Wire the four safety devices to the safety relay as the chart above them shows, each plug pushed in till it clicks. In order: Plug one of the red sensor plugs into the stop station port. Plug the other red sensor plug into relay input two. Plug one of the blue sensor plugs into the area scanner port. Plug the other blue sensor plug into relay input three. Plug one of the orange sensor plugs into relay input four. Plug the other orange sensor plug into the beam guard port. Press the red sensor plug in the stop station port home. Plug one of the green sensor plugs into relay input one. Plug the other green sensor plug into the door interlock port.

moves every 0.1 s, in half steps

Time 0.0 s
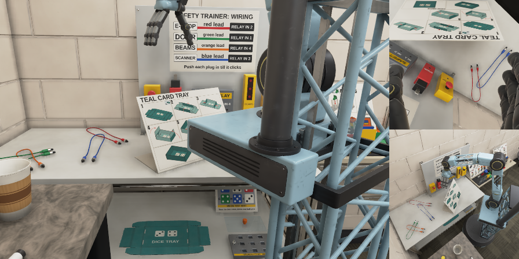C517 R476498544500600500418500443152t500408676i530590678m500590678r470590678e543396454

hold
R501506502501508497500t500503500i500497500m500497500r500497500
R503518503504520494500t500507500i500493500m500493500r500493500
R504530505505532490500t500510500i500490500m500490500r500490500
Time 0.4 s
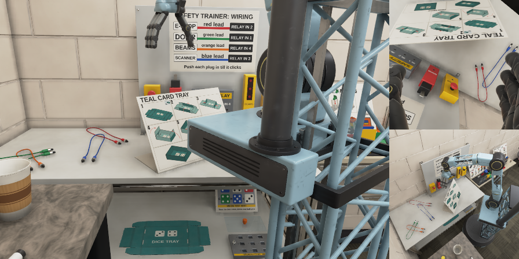C517 R477501544503600501413503451149t500412677i530585679m500585679r470585679e542396454

R505538507506542487500t500511500i500489500m500489500r500489500
R504544509507548484500t500509499i500490499m500490499r500490499
R504546511506550483500t500508499i500489499m500489499r500489499
R504546511504550483500t500506500i500489500m500489500r500489500
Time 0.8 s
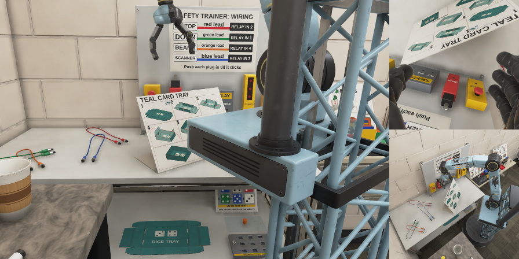C517 R478511546516599502402516486124t500423676i530571678m500571678r470571678e536399460

R504546511502550482500t500506500i500489500m500489500r500489500
R506546510499550481500t500507500i500489500m500489500r500489500
R504546511497550482500t500508500i500489500m500489500r500489500
R505546513498550484500t500509499i500489500m500489500r500489500
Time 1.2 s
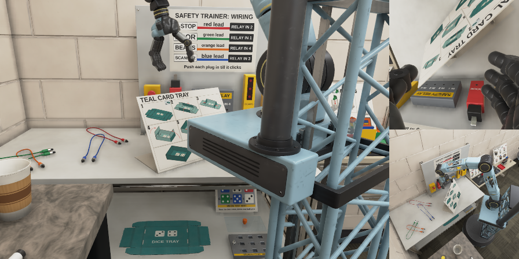C517 R479521548528596492407529524104t500431676i530558678m500558678r470558678e527405469

R507546512496550484500t500509499i500488500m500488500r500488500
R507546512492550484500t500510500i500488500m500488500r500488500
R506546515492550484500t500510500i500488500m500488500r500488500
R506546515490548487500t500511500i500488500m500488500r500488500
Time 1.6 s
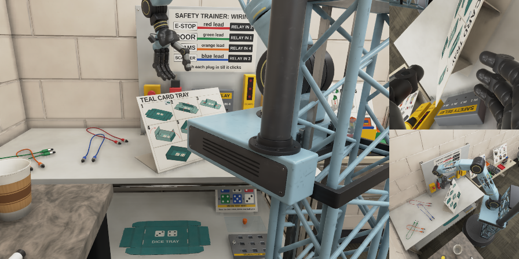C517 R481531551533591476427541554080t500441676i530544678m500544678r470544678e518414481

R506544510489546489500t500510500i500488500m500488500r500488500
R508536510490540491500t500510500i500495500m500495500r500495500
R505526509493530492500t500510500i500495500m500495500r500495500
R504514505496516495500t500512500i500496500m500496500r500496500
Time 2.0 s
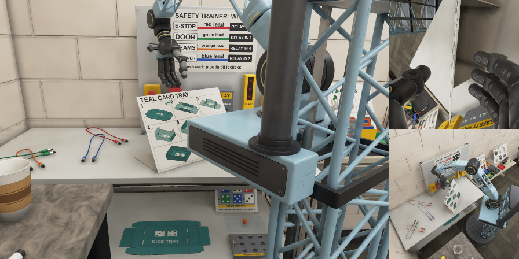C517 R482538553531587461447550568061t500452676i530536678m500536678r470536678e514422490

R503506501497506499500t500512500
Rt500501500i500499500m500499500r500499500
Rt500506499i500495499m500495499r500495499
Rt500502500i500499500m500499500r500499500
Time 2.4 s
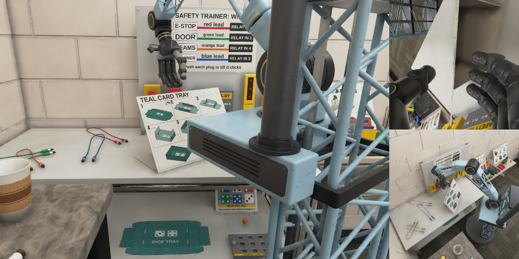C517 R482538553531586460448550569051t500458676i530533678m500533678r470533678e514423492

R503512492t500506500i500496500m500496500r500496500
R511532485t500508500i500496500m500496500r500496500
R515542479501498502500t500510500
R515544479t500511500i500495500m500495500r500495500
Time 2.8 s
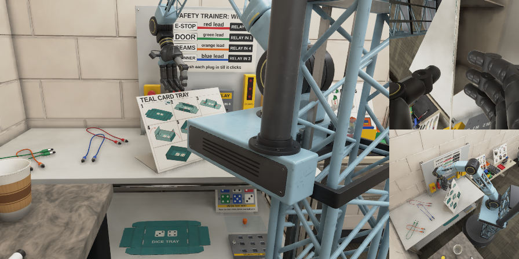C517 R484544550531587460447550568039t500466676i530529678m500529678r470529678e514423491

R514540482t500505500i500496500m500496500r500496500
R513538484t500505500i500496500m500496500r500496500
R513536484t500504499i500499500m500499500r500499500
R513532484t500510497i500496499m500496499r500496499
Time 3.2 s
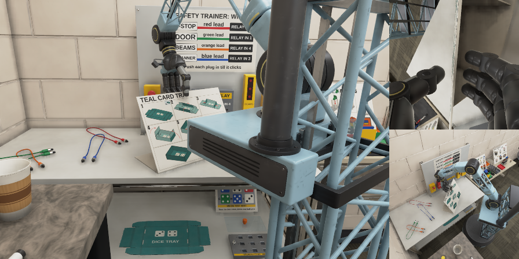C517 R488554545530587460447550568027t500474675i530524678m500524678r470524678e514424492

R508522488t500501500i500501500m500501500r500501500
Rt500504499i500497500m500497500r500497500
Rt500497502i500500501m500500501r500500501
Rt500501500i500499500m500499500r500499500
Rt500508498i500496499m500496499r500496499
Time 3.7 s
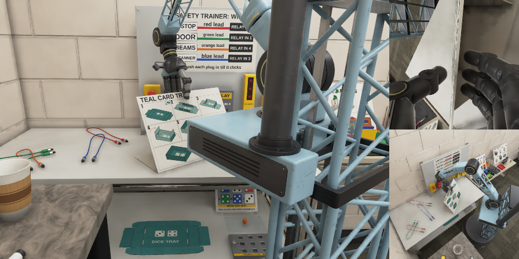C517 R488555544530587461446550568023t500476675i530523678m500523678r470523678e514424492

Rt500502500i500497500m500497500r500497500
Rt500503501i500496500m500496500r500496500
Rt500501502i500497501m500497501r500497501
Rt500502501i500496500m500496500r500496500
Rt500504500i500496500m500496500r500496500
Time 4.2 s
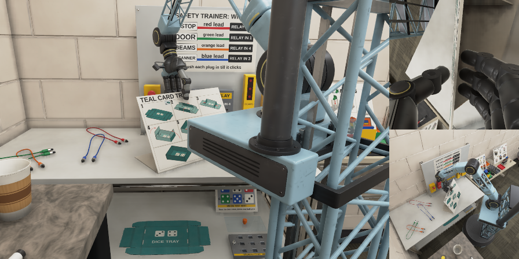C517 R488555544530587461446550568013t500481676i530517678m500517678r470517678e514424492

Rt500505500i500495500m500495500r500495500
Rt500505500i500496500m500496500r500496500
Rt500505500i500495500m500495500r500495500
Rt500505500i500495500m500495500r500495500
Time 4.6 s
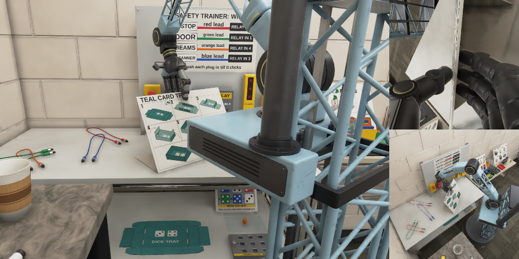C517 R488555544530587461446550568003t500487676i530513678m500512678r470512678e514424492

Rt500505500i500495500m500495500r500495500
Rt500500501i500501500m500499500r500495500
Rt500507496i500496498m500497498r500497498
Rt500516492i500492496m500492496r500493496
Rt500524486i500487494m500488494r500489494
Rt500523488m500488495r500488495
R502492499i500488495m500488495
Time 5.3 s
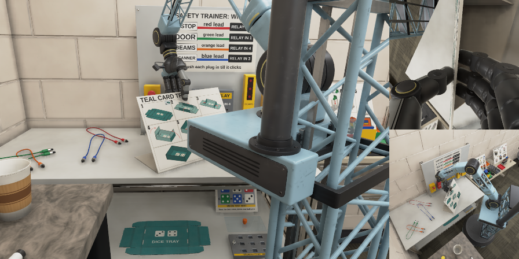C517 R488556544530587461446550568000t500490675i530510677m500510677r470510677e514424492

R505478496r500488495
R506470493
R505470492
R504478494
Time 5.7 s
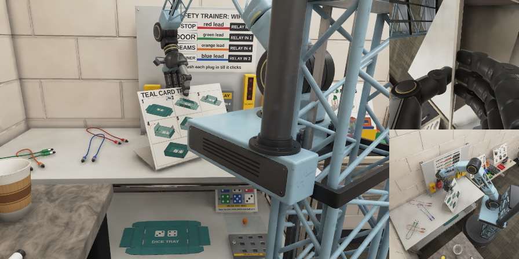C517 R489550543530587461446549569000t500489675i530510677m500510677r470510677e516421489

hold
R500496500
hold
R500498500
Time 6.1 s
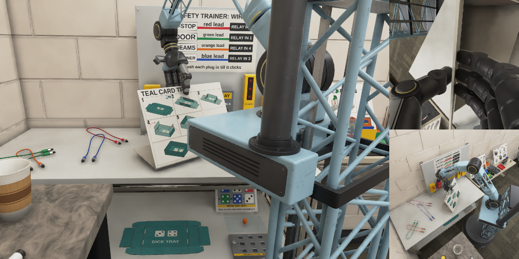C517 R489549543530587461446549568000t500489675i530510677m500510677r470510677e516420489

R517496493499504498500
R541494489499510498500
R564492482500514500500
R577492477500516500500
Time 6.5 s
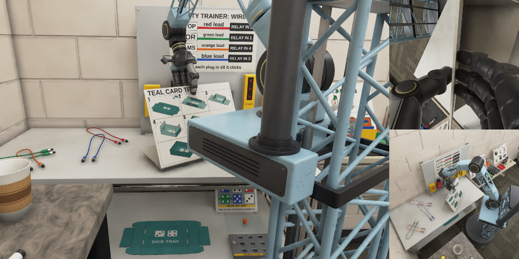C517 R499548540527587459452549572000t500489675i530510677m500510677r470510678e520417487

R580490475500518500500
R581492477498520501500
R583492476497520499500
R583494476499518498500
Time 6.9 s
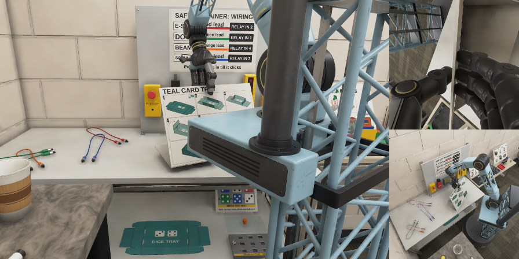C517 R517547535521587455463550579000t500489675i530510677m500510677r470510677e529411482

R582494474499518498500
R582496474499518498500
R584498478500518500500
R581500477498518501500
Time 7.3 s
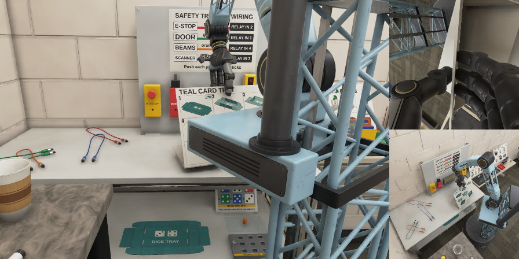C517 R535547529514587453474549583000t500489675i530510677m500510677r470510677e538407478

R580500475497518499500
R580504475499518498500
R582504474499518498500
R582504474500518500500
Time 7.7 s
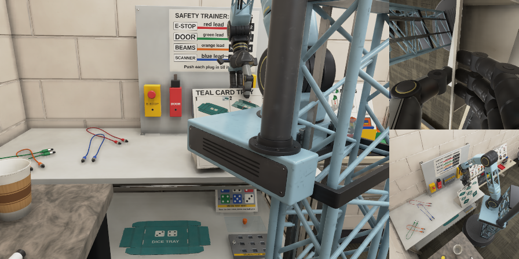C517 R553548524508587451486549586000t500489675i530510677m500510677r470510677e545404476

R579508478500516500500
R574512480499516498500
R556518489499512498500
R529524497497506499500
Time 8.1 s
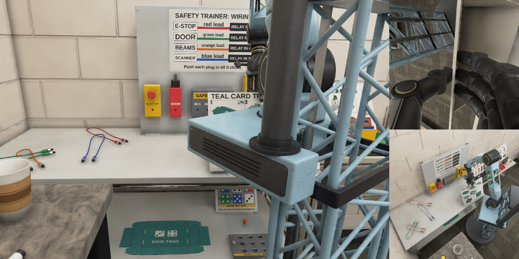C517 R567551520502587451495550587000t500489675i530510677m500510677r470510677e551404477

R510526505
R502522506500500500500t500521489i500489496
R501516502t500510495i500495498m500495498r500494498
R500506500t500499500i500500501m500500501r500499500
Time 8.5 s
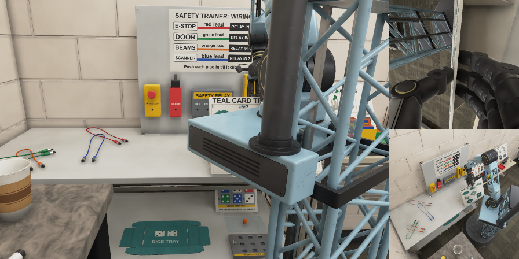C517 R568555521502587450496550587000t500489675i530510677m500510677r470510677e551406481

Ri500501500m500501500r500501500
Ri500501500m500501500r500501500
Rt500500499i500501500m500501500r500502500
Rt500499500i500502500m500502500r500502500
Rt500494500i500506500m500506500r500506500
Rt500492500i500507500m500507500r500506500
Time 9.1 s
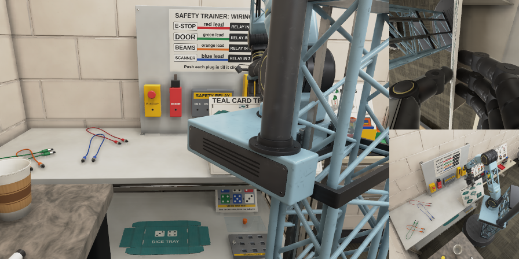C517 R568556521502587450496550587004t500486676i530513678m500513678r470513678e551406482

Rt500492500i500505500m500505500
Rt500496500r500503500
R500500500
Ri500501500m500502500r500502500
R500488506t500496500i500505500m500505500r500505500
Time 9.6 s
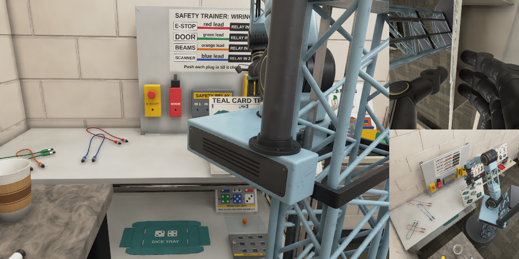C517 R568556521502587450496550587016t500479676i530518678m500518678r470518678e551406482

R498468518t500493500i500508500m500508500r500508500
R499452526t500489500i500511500m500511500r500511500
R499444530t500488500i500512500m500512500r500512500
R498448529500500500500t500487500i500512500m500512500r500512500
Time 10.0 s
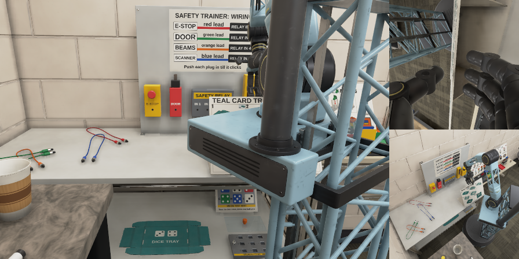C517 R567546526502587450496550587035t500470676i530528678m500528678r470528678e551405478

R499458524t500488500i500512500m500512500r500512500
R499476515t500488500i500512500m500512500r500512500
R500490506t500488500i500512500m500512500r500512500
Rt500488500i500511500m500512500r500512500
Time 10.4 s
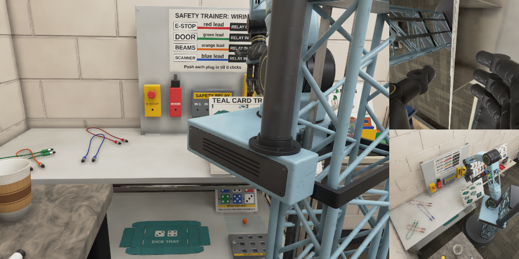C517 R567540530502587451496549587059t500458676i530541678m500541678r470540678e552404477

Rt500491500i500508500m500508500
Rt500494500
hold
Rt500496501i500506501m500503501r500506501
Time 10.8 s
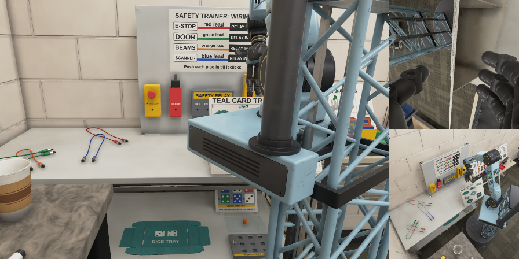C517 R567540530502587450496550587079t500448676i530550678m500550678r470550678e552404477

Rt500486504i500522501m500514503r500525501
Rt500476504i500546497m500524503r500546496
Rt500466500i500557487m500534499r500556487
Rt500471497i500548482m500526498r500545483
